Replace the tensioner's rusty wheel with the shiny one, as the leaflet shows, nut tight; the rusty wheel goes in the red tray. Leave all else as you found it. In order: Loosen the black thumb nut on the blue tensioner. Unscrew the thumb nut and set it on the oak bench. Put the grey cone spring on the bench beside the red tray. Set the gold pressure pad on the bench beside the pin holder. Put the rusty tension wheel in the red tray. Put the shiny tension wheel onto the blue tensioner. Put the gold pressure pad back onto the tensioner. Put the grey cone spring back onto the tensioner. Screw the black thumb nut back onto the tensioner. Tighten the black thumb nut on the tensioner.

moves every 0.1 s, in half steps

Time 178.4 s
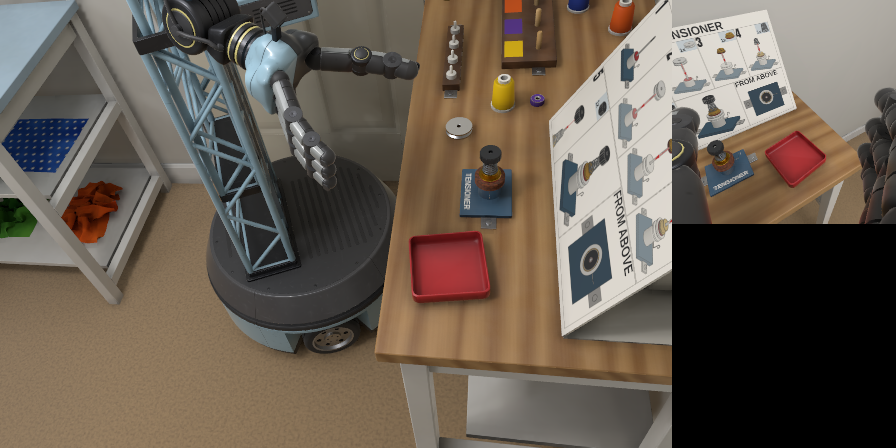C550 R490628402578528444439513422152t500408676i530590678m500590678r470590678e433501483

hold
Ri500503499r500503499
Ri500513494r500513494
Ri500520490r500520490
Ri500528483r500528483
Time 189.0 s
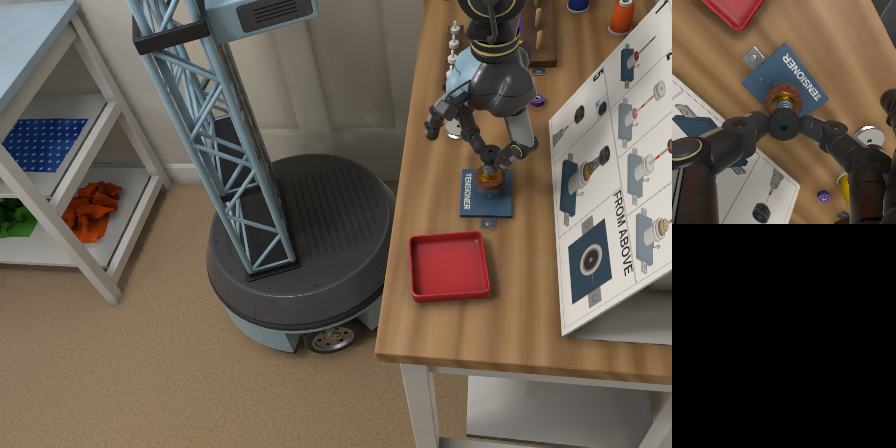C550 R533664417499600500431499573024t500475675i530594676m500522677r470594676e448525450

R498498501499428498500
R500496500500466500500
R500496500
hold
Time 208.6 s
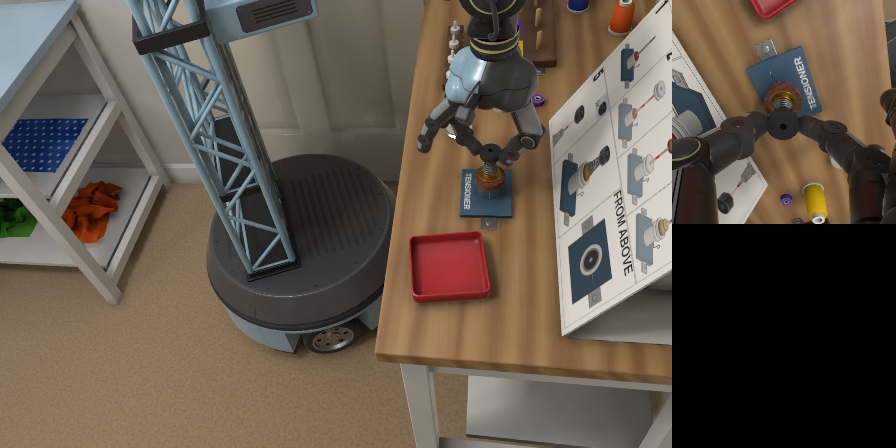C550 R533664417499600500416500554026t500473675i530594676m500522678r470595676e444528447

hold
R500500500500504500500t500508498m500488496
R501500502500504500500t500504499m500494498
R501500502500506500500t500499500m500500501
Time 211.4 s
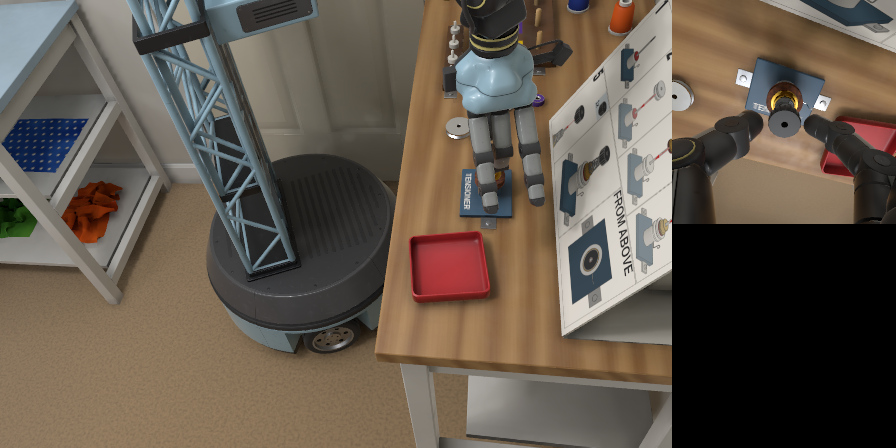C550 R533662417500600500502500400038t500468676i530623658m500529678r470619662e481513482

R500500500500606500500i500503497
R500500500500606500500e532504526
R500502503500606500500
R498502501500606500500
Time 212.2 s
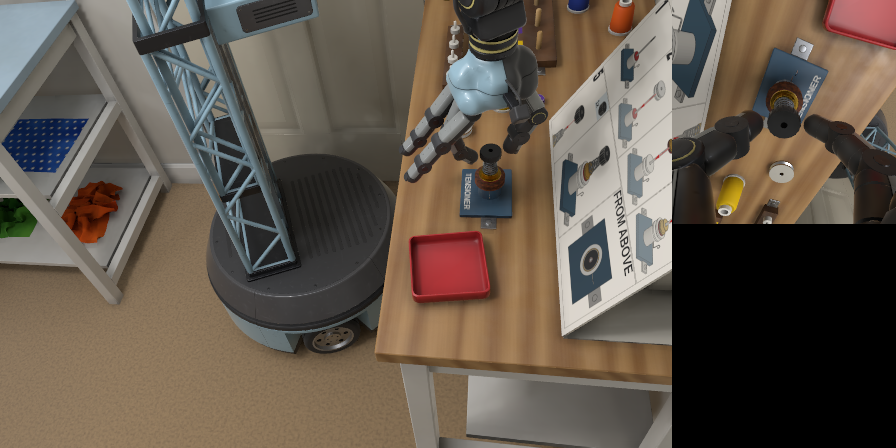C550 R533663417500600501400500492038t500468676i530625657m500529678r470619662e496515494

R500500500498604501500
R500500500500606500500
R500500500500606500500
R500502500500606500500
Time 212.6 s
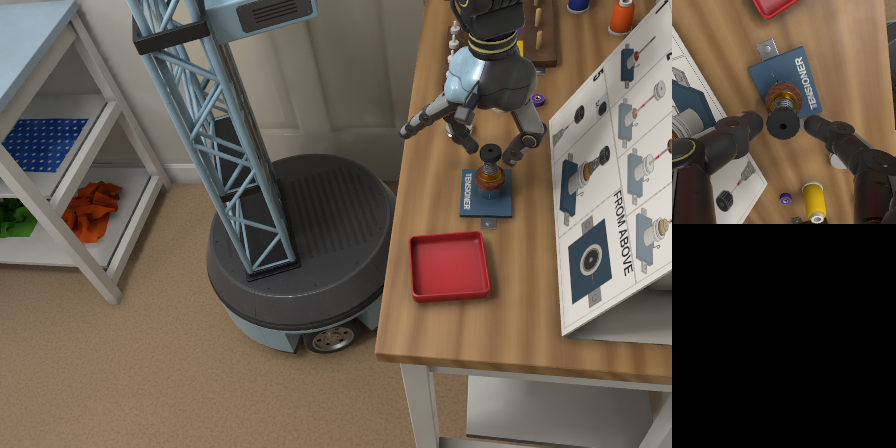C550 R533663417500600500421500561038t500468676i530625657m500529678r470619662e504518500

R501500502500580500500e530514520
R500500500501540502500
hold
hold
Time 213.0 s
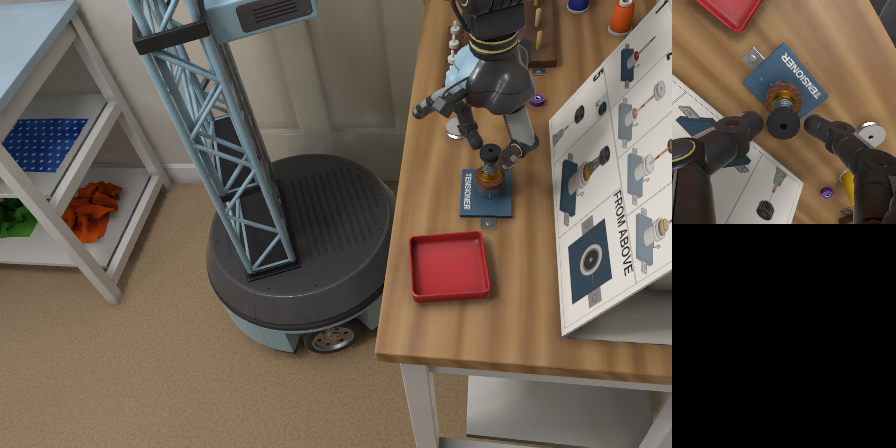C550 R533663417500600500441500581038t500468676i530625657m500529678r470619662e508520503

hold
R498500501500496500500t500501500m500498500
R500500500500494500500t500504500m500495500
R500500500500494500500m500495500
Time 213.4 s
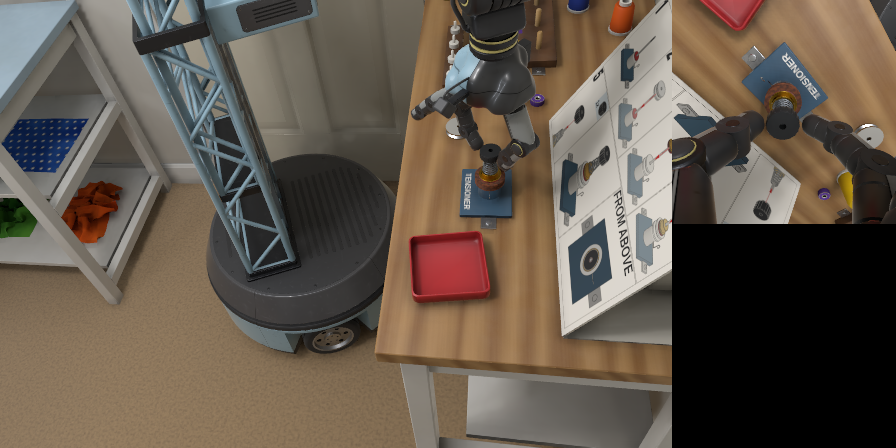C550 R533663417500600500439500579033t500470676i530625657m500526678r470619662e508520502

R500500500500494500500t500504500m500495500
R500500500500494500500t500504500m500495500
R500500500500494500500t500501500m500498499
R500500500499494498500t500504499i500496503m500493497r500504497
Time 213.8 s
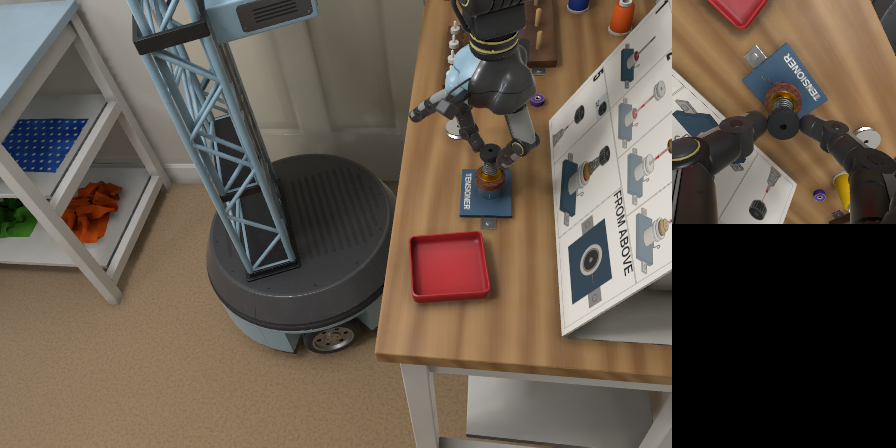C550 R533663417500600500435500576029t500472676i530625657m500524678r470619662e507520502

R500500500499494498500t500507497i500493506m500487495r500499500
R500498500500496500500t500509497i500493506m500485495r500495504
R500498500500488500500i500492506r500492506
R500498500500456500500i500492506r500492506
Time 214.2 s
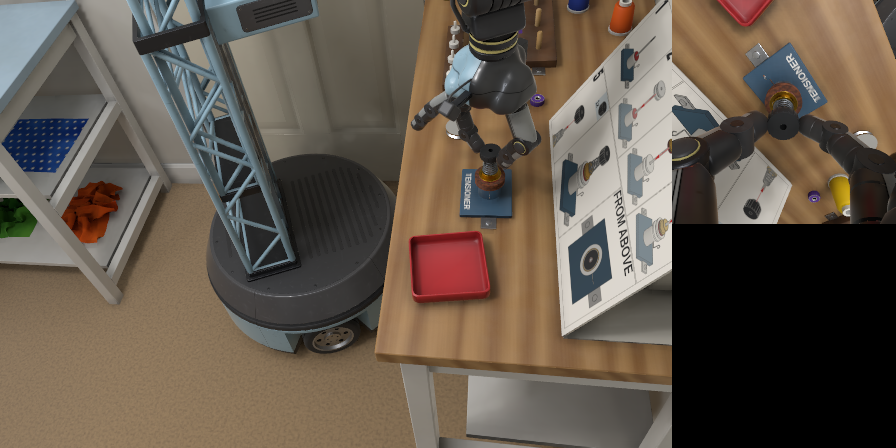C550 R533663417500600500430500571027t500473675i530616664m500523677r470614666e506520502

R500498500500420500500i500492506r500492505
R500498500500398500500i500492505r500492505
R501498502500394500500i500492505r500492505
R501498502499394498500i500492505r500492505e455484469
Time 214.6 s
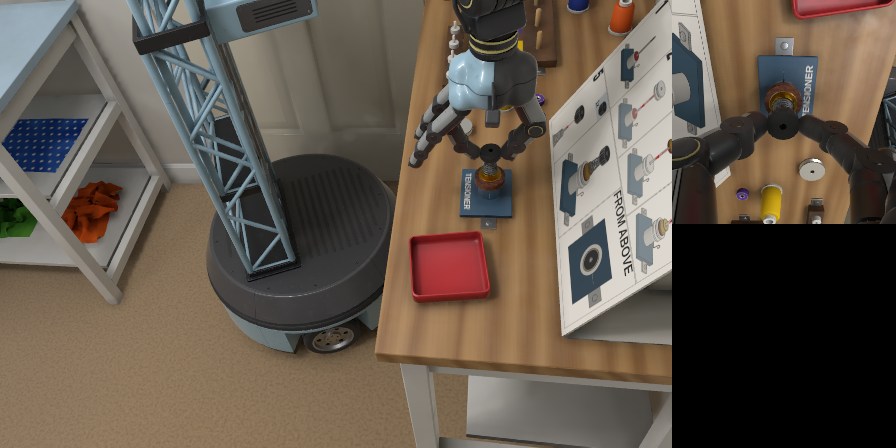C550 R533663417500600500400500510027t500473675i530606671m500523678r470604672e500517497

R501498502500394500500i500492505
R500498500500394500500i500492504
R501498502500394500500
R501498502499396498500
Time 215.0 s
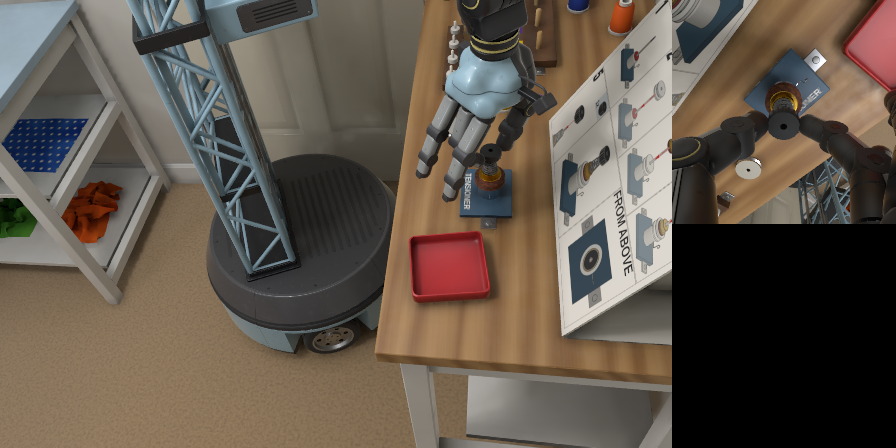C550 R533663417500600500420500440027t500473675i530597675m500523678r470600675e493515491

R500498503500396500500i500497501
R500498503500394500500e459492468
R501498502502394499500
R498498501502396499500
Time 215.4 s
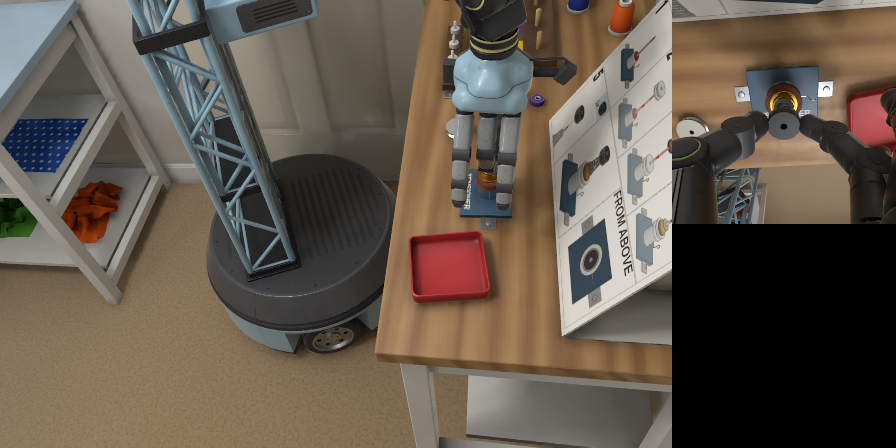C550 R533663417500600500482500402027t500474675i530595676m500524678r470600675e485513485

R500500503500396500500
R500498503500394500500
R498498501500394500500
R498500501500394500500
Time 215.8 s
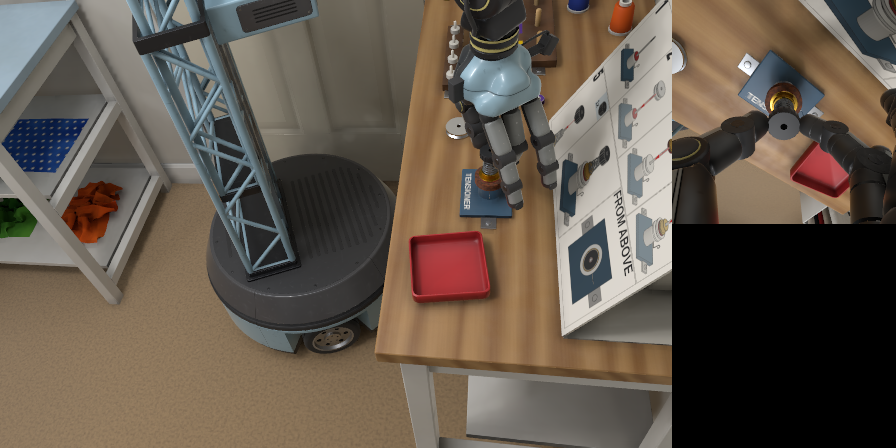C550 R533663417500600499553500415027t500474675i530595676m500524678r470600675e479513480

R500500503500396500500e461504467
R500498503501396502500
R498498501503396500500
R500500503502394499500
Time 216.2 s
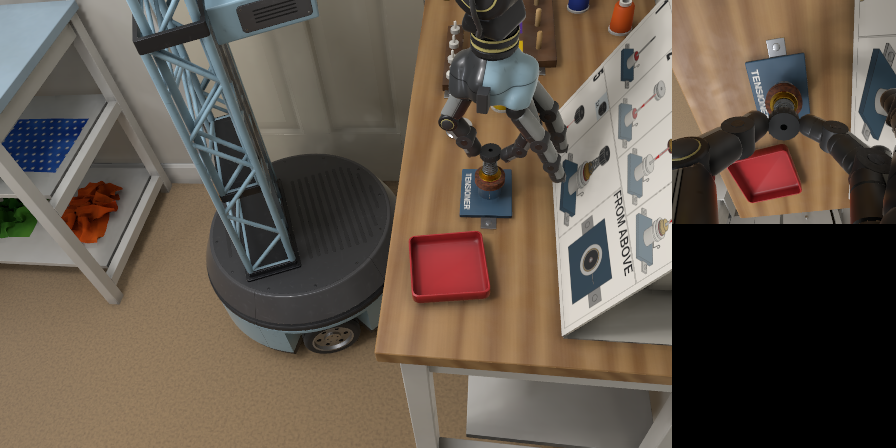C550 R533663417500600500596500473026t500474675i530595676m500524678r470600675e472514473

R498500501500394500500
R498498501500394500500
R501500502500396500500
R498500501500396500500e462512466
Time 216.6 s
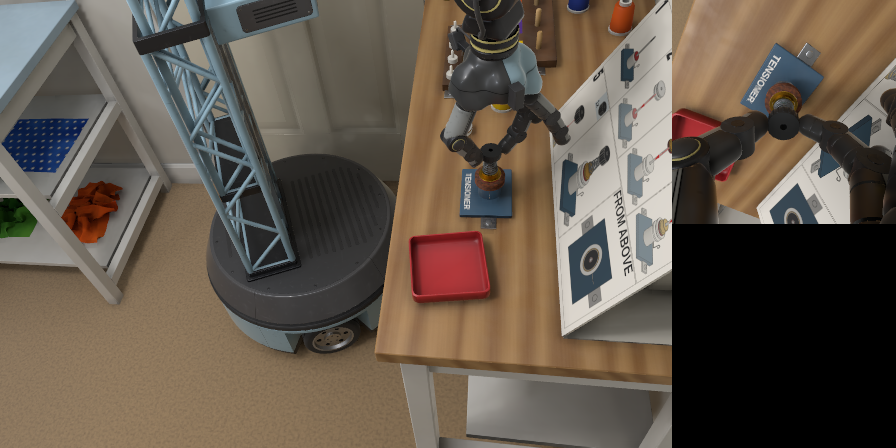C550 R534663417500600500589500545026t500473675i530595676m500523678r470600675e465515468

R500500503500394500500
R498498501500394500500
R500498500500394500500
R500496500500396500500
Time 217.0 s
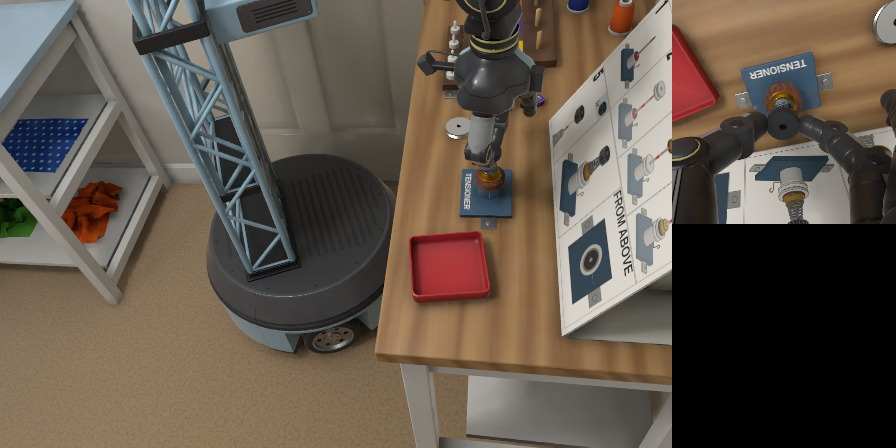C550 R534663417500600500534500594026t500473675i530595676m500523678r470600675e458518461

R500496500500396500500
R500496500500396500500e458522464
R500494500500396500500
R500494500500398500500
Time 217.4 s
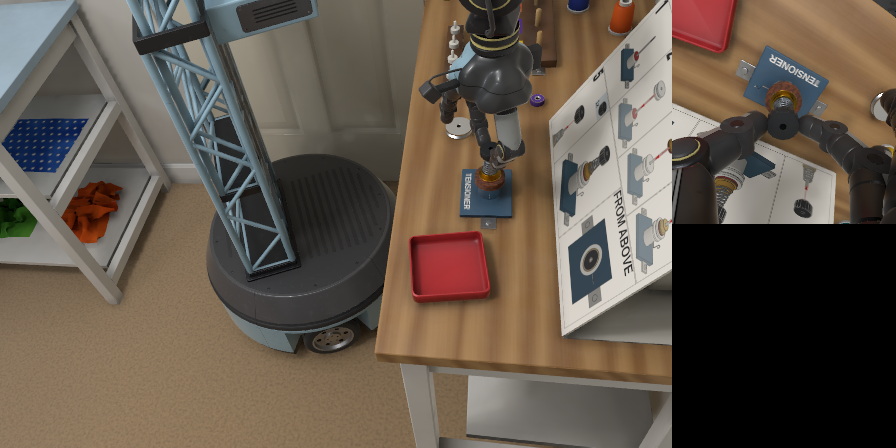C550 R533662417500600500463500593027t500473675i530595676m500523678r470600675e450522454

R501498502500400500500
R501500502500400500500
R500500500500424500500
R500500500502462499500
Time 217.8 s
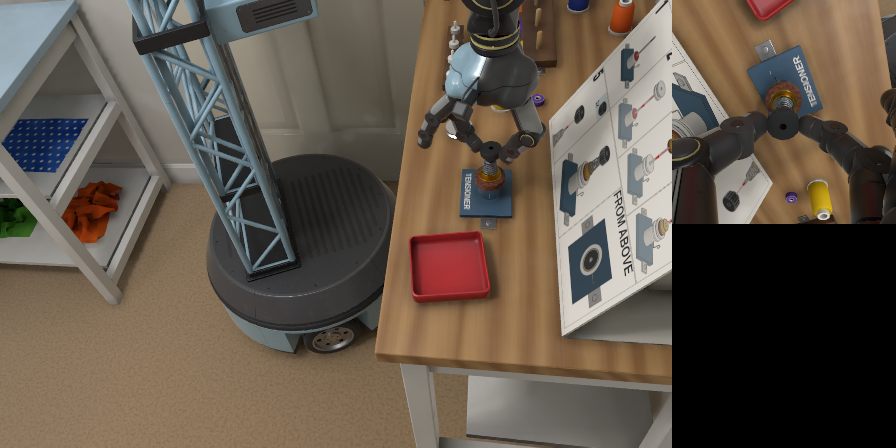C550 R534662417500600500417500556027t500473675i530595676m500523678r470600675e444527448

hold
hold
R500498500
R500484500e492496503
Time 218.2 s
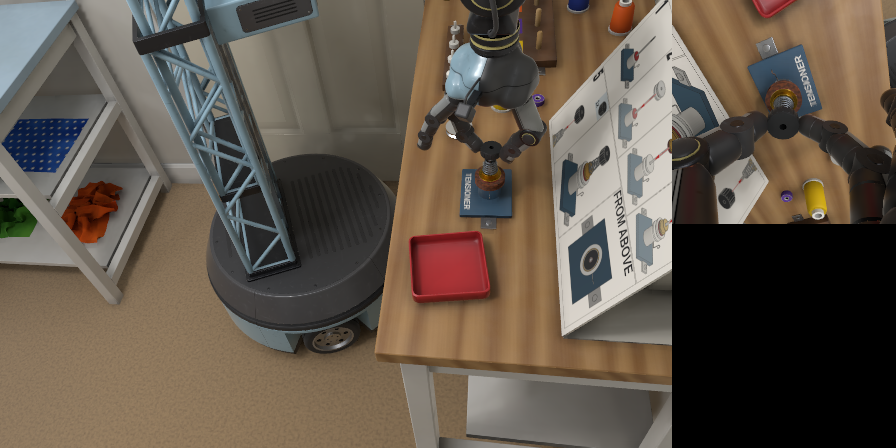C550 R534662417500600500416500555027t500473675i530595676m500523678r470600675e443527447

R498468501500504500500e488488511
R497458502500516500500e492476523
R498460504500534500500e500470530
R496474505500560500500e512468536
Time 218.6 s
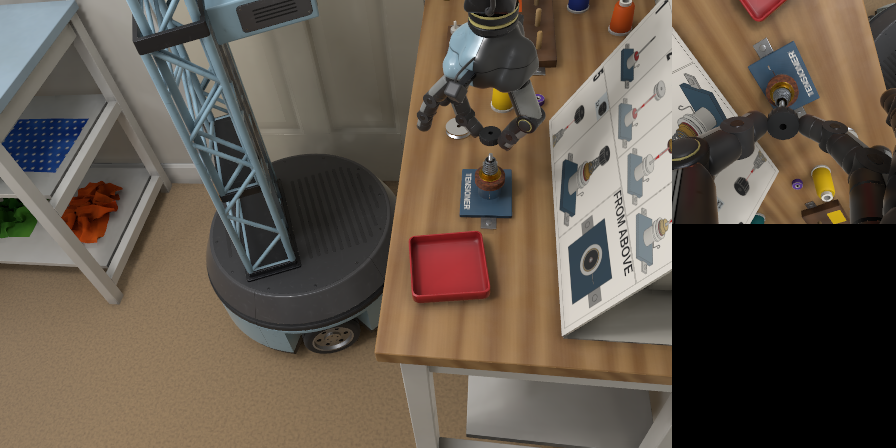C550 R533654418500600500426500567026t500473675i530595676m500523678r470600675e442523451

R493488508500582500500e520468537
R490496510500592500500e526470538
R490498510501592502500
R490502510500592500500
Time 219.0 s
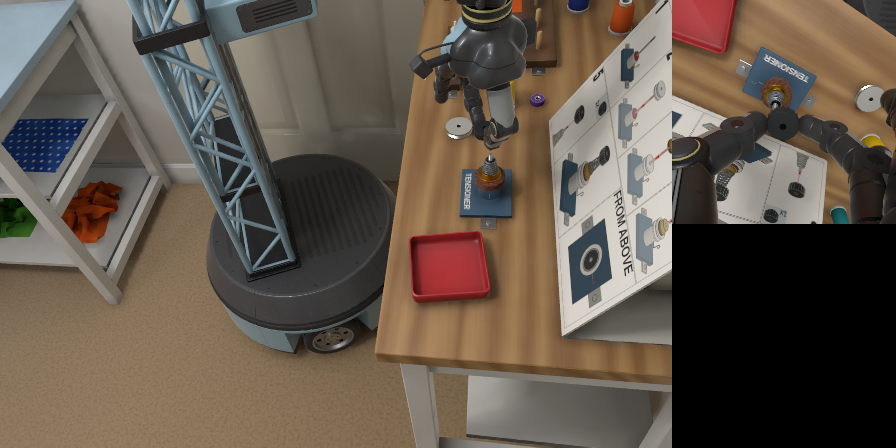C550 R531654419500600500481500598026t500473675i530595676m500523678r470600675e446517459

R490502510500592500500
R490502510500592500500
R488502511501592502500
R488504511501592502500
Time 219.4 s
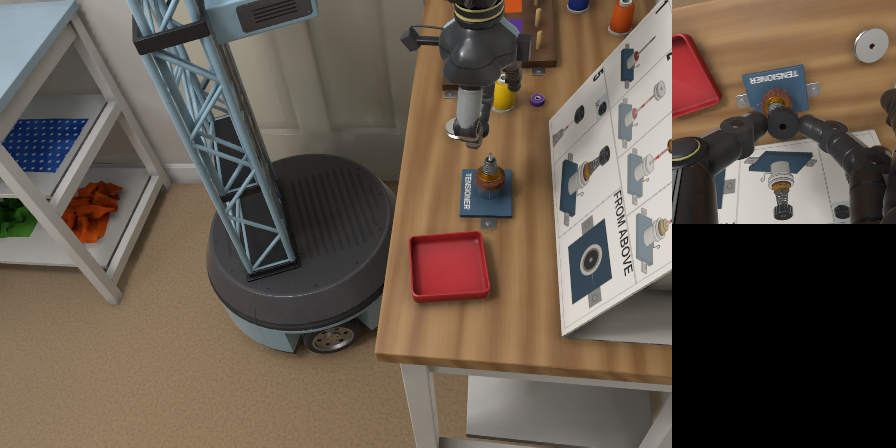C550 R529654421500600500544500590026t500473675i530595676m500523678r470600675e452512467

R488502511500592500500e521484532
R488502511500592500500e520484530
R487504512500592500500e522486531
R488506514501592502500e525486531
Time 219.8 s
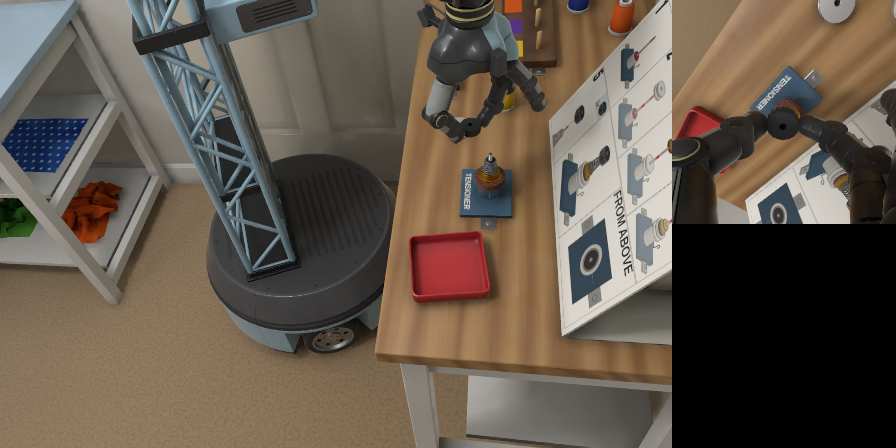C550 R527655424500600500590500544026t500473675i530595676m500523678r470600675e456509473

R488506514500592500500e522488531
R485506513500592500500e521488529
R483508515500592500500e521490529
R485506513501592502500e521490529
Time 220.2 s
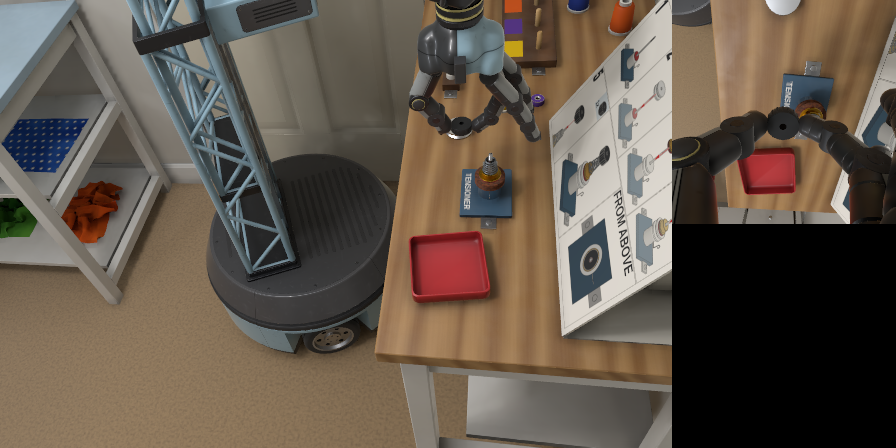C550 R524657426500600500598500481026t500473675i530595676m500523678r470600675e461506480

R485508516500592500500e520492527
R483510517500592500500
R483510517500592500500
R483512517500592500500
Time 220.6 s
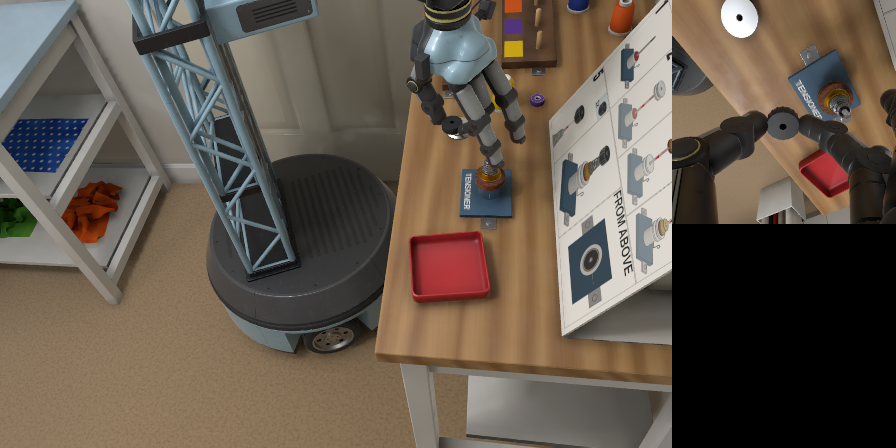C550 R520659429500600500566500425026t500473675i530595676m500523678r470600675e465505485

R481514519500592500500
R480518520501592502500
R478524521501592502500
R478536521500590500500
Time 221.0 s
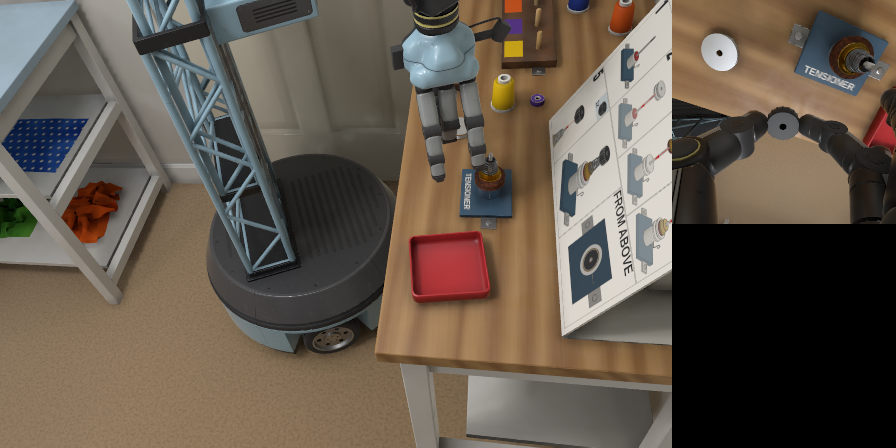C550 R516663433500600500508500400026t500473675i530595676m500523678r470600675e470504490

R479548518500586500500e530512500
R487564512500566500500e536524481
R494576505500542500500e542532467
R498566501500520500500e537532466
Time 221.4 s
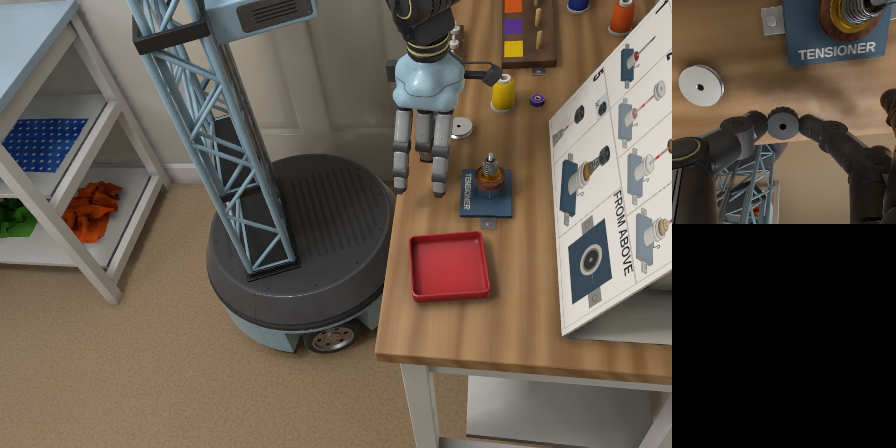C550 R514676435500600501467501406026t500473675i530595676m500523678r470600675e477508487

R501546502e524522475
R500522500e511512487
Re504504495
R500500500
hold
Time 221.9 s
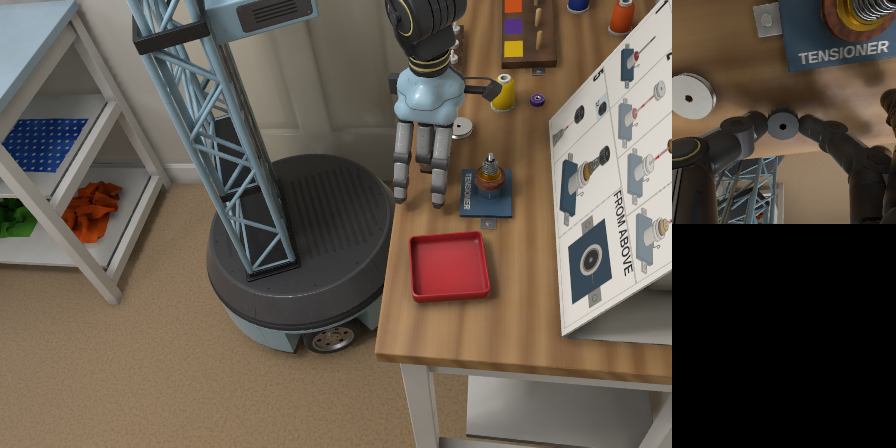C550 R514681435500600501466500406026t500473675i530595676m500523678r470600675e480512484

hold
R500502500
R501506502
R501508502
R501510502
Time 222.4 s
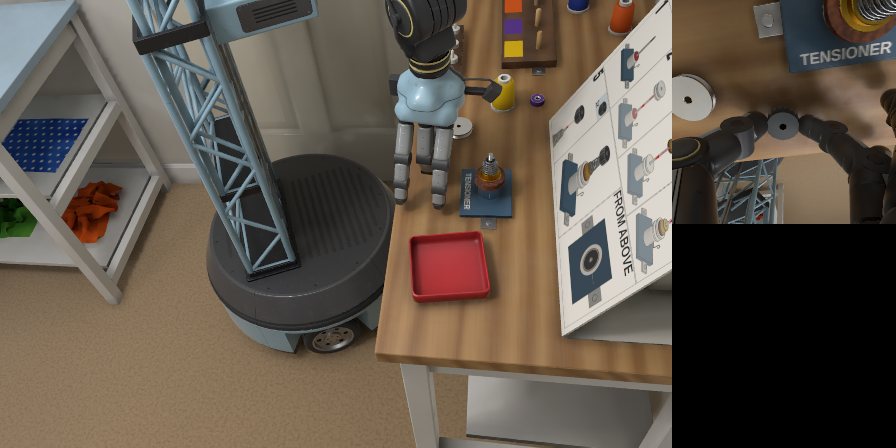C550 R514682435500600500466500406026t500473675i530595676m500523678r470600675e481512483

R500510500500502500500
R500512500
R500510500
R500510500
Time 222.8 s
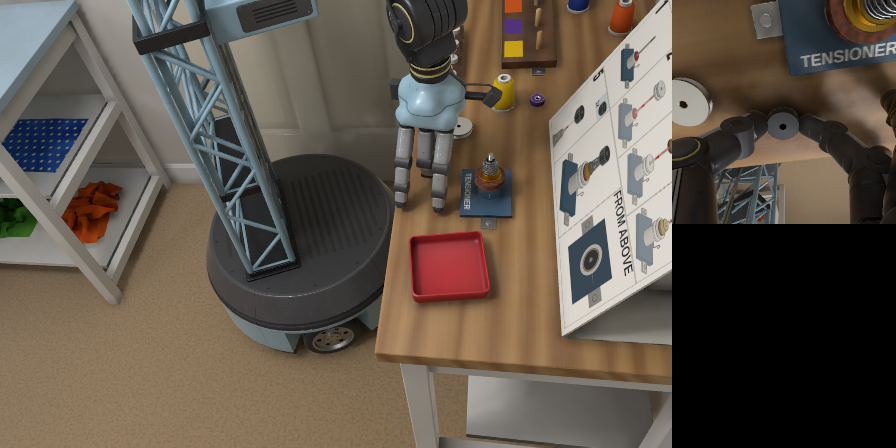C550 R514684435500600501465500406026t500473675i530595676m500523678r470600675e482513482

R500510500
R500500500
hold
hold
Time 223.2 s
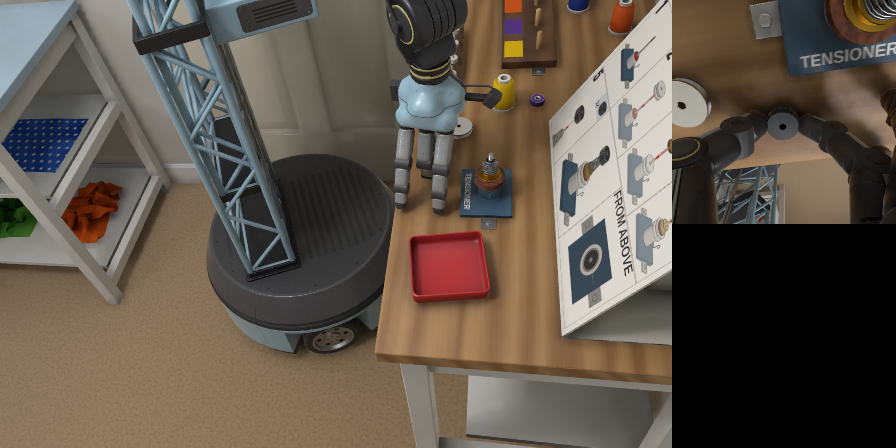C550 R514684435500600501465501406026t500473675i530595676m500523677r470600675e482514482

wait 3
R500498500m500489497
Rt500503499m500495499
Rt500499500m500500499
Rm500500499
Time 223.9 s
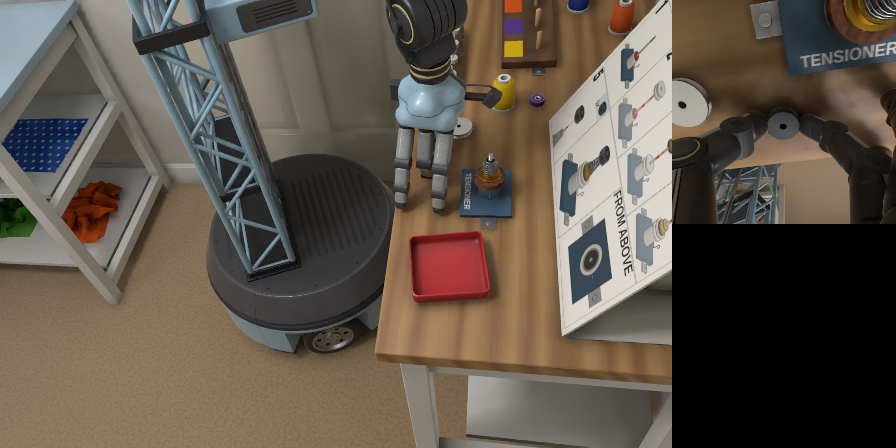C550 R514684435500600500465500406028t500472675i530595676m500524678r470600675e482513482

Rt500499500m500500499
Rt500499500m500501500
Rt500498500m500502500
R501496502t500494500i500507497m500506500r500506497
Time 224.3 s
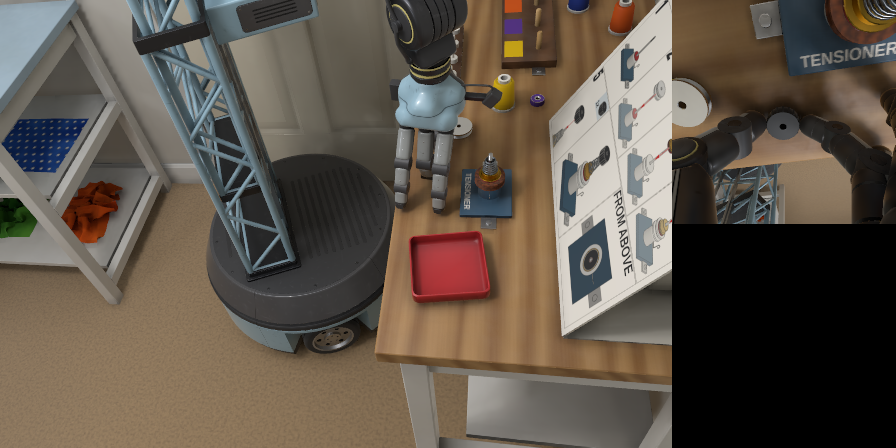C550 R514684435500600500465500406031t500471675i530595676m500525677r470600675e482513482

R501482502i500518490m500506500r500514491
R500466500496500498500t500497500i500520488
R505456494486508491500i500518488r500511492
R513454488474518482500i500513490m500501501r500512491
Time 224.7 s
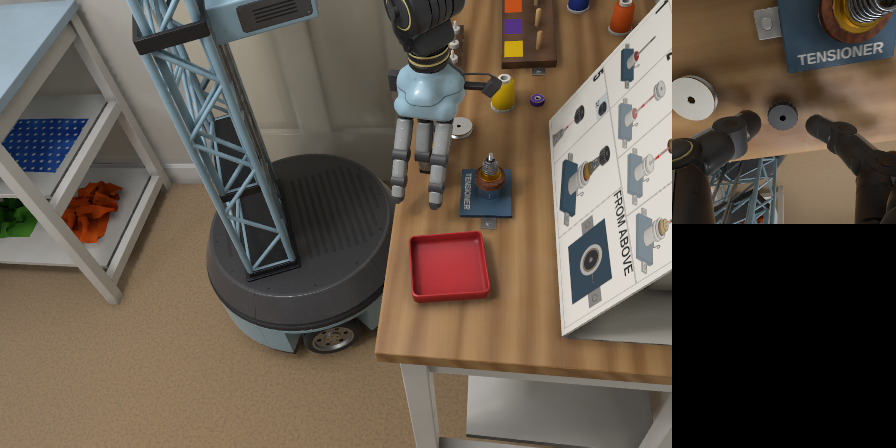C550 R515678435503600497463498407042t500466675i530615665m500531678r470613666e479510486

R525458479468522476500i500509493r500510491
R530464473466522473500r500507494
R535468470464520472500i500503498
R535468467466520470500i500501499r500502498
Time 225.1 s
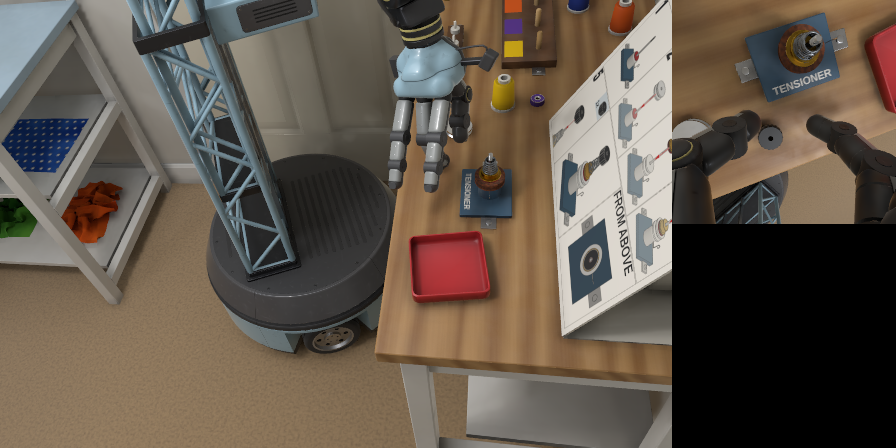C550 R521671429518595473448486416042t500466675i530624657m500532678r470624658e476504495

R536470468468518466500
R535472467468518466500
R532478466468518464500i500501499
R534482472470516462500r500501500
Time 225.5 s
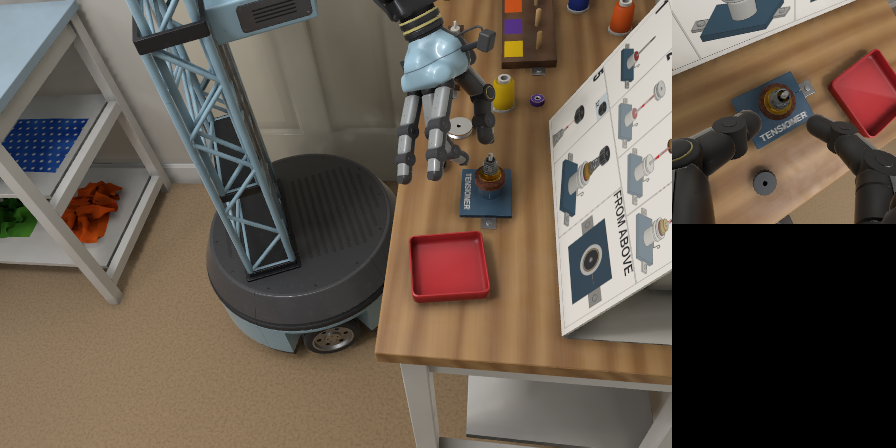C550 R528665422533581451435482427042t500466675i530624657m500532678r470624657e474504494

R525494477474516464500
R517504483479514468500
R512506493487508479500
R503504498
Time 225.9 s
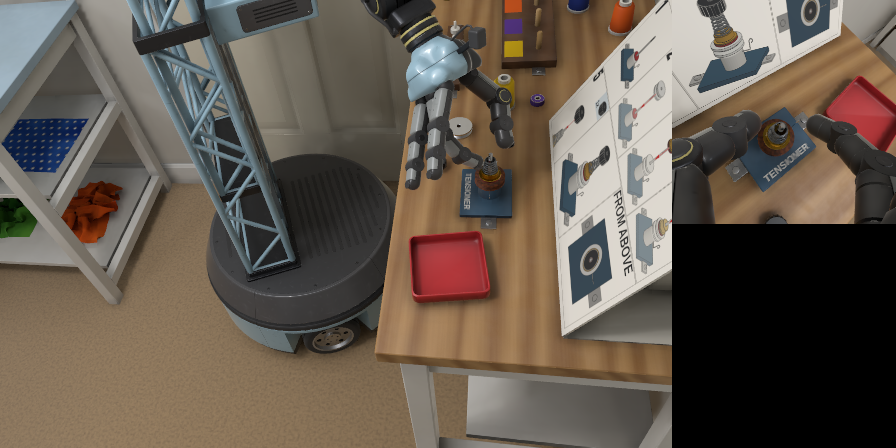C550 R533664419543565437425487435042t500466675i530625657m500532678r470625657e476508486

hold
hold
hold
R500514500t500502501m500496500
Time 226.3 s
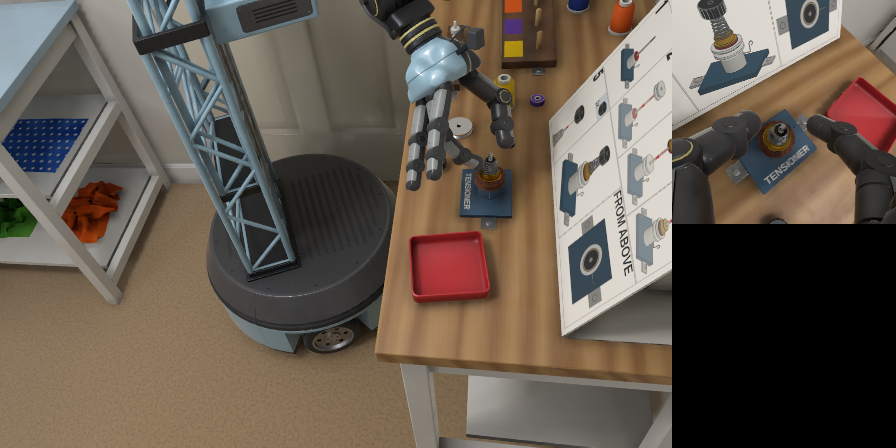C550 R532664418543565437425487435042t500466675i530625657m500532678r470625657e476509486

R501526502t500501500m500497499
R503532500t500504499i500497503m500492498r500498502
R503526500t500502500i500501500m500498500r500499500
R498516501i500500501m500498500
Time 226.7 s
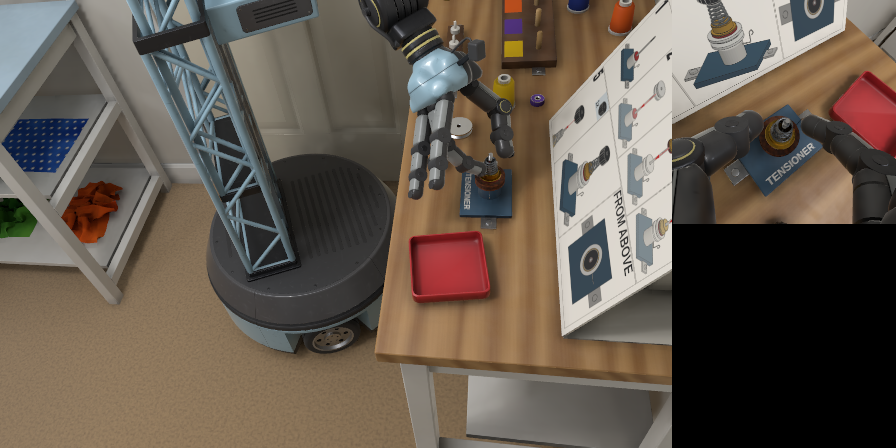C550 R533669419543565437425487435034t500469675i530624658m500526677r470624658e480512482

R500506500t500505499i500498502m500494498r500498501
Rt500501500i500500499m500501500r500504497
Rr500505496
Rt500499501r500508493
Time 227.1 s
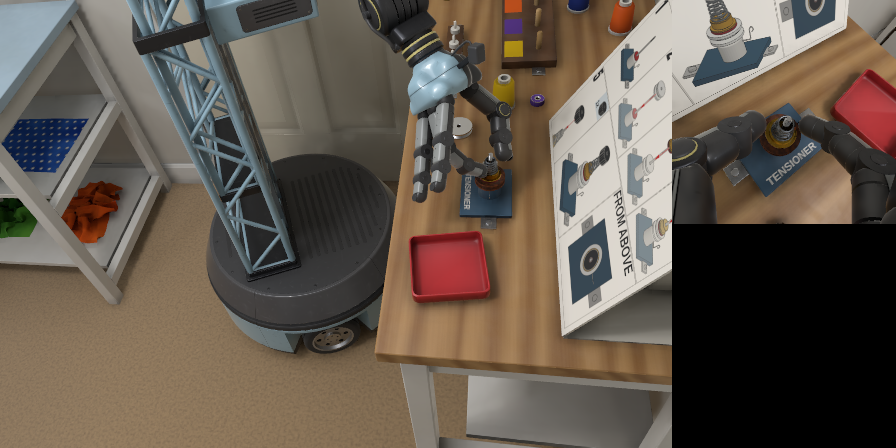C550 R533670419543565437425487435031t500471675i530621660m500526677r470621661e481513481

Rt500502501m500498501r500504496
Rt500504501m500496501
Rt500505500
Rt500505500m500495500
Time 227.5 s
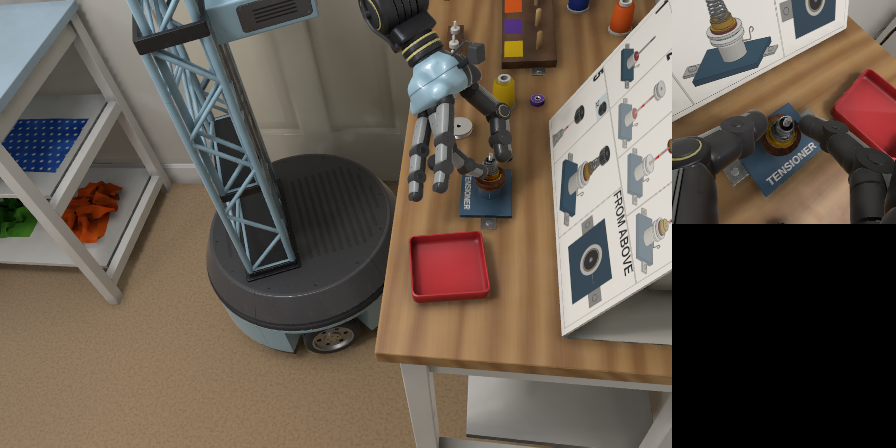C550 R533670419543565437425487435027t500473676i530619662m500524678r470624657e481513481

Rt500506500m500494500
Rt500505500m500494500
Rt500505500m500494500
Rt500501499m500498499
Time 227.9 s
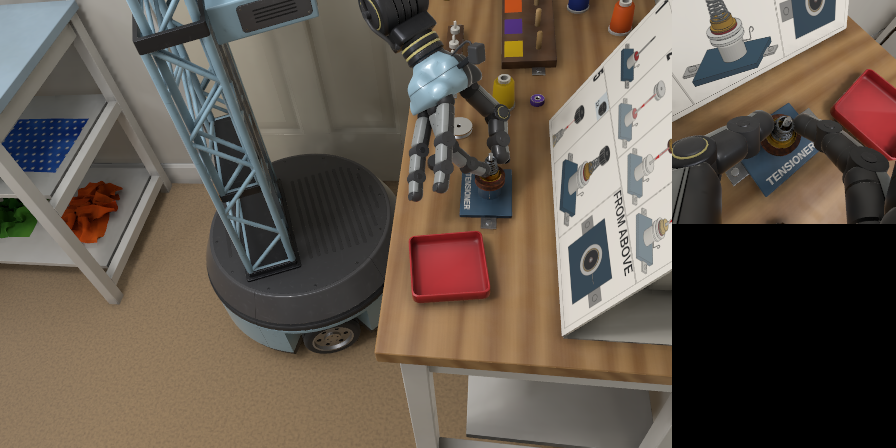C550 R533670419543565437425487435017t500478676i530619662m500518679r470625657e481513481

Rt500503498i500504496m500494497r500498502
Rt500506498i500501500m500490496r500493506
R500492500t500507498i500496503m500489496r500493506
R498478501t500507498i500493505r500492506
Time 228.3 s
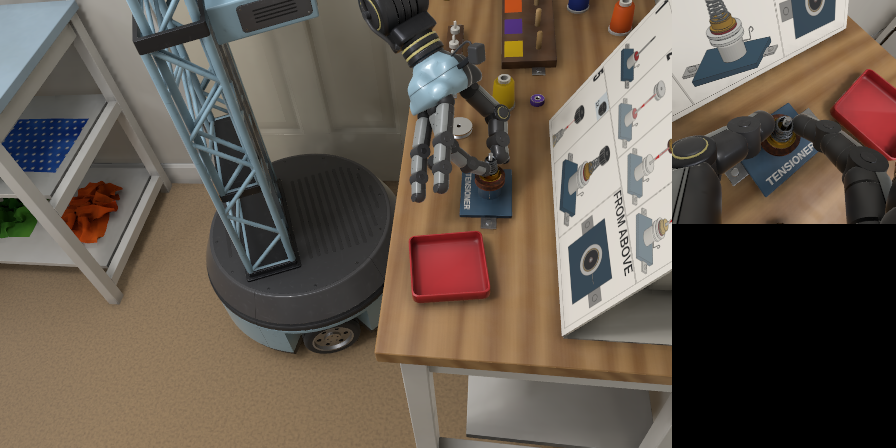C550 R533670418543565437425487435015t500479676i530618663m500517678r470620661e480513481

R498458501i500492506m500489496r500492506
R501440502t500507497i500492505r500492506
R501444487i500492505r500492505
R499464461499498498500t500508497i500492505m500489496r500492505
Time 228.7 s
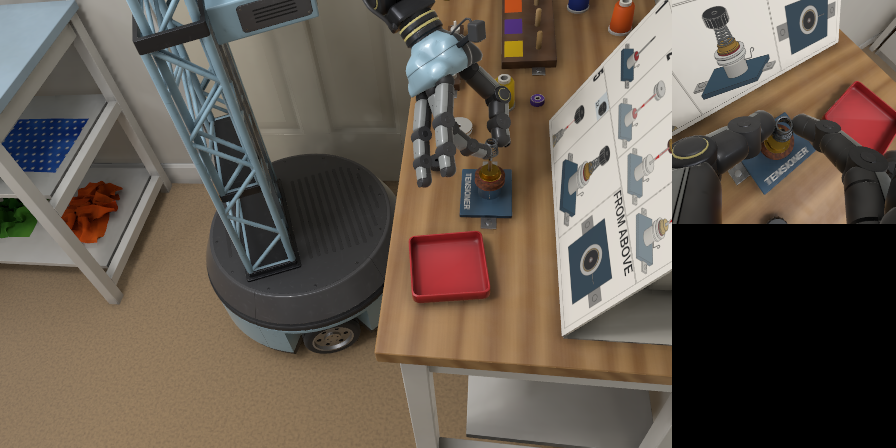C550 R533660418543564437425487435014t500479675i530608670m500517678r470610668e474506489

R498496427499496498500i500492505r500492505
R498520400499494498500r500492505
R499534387499492498500r500492504
R497538384496492498500
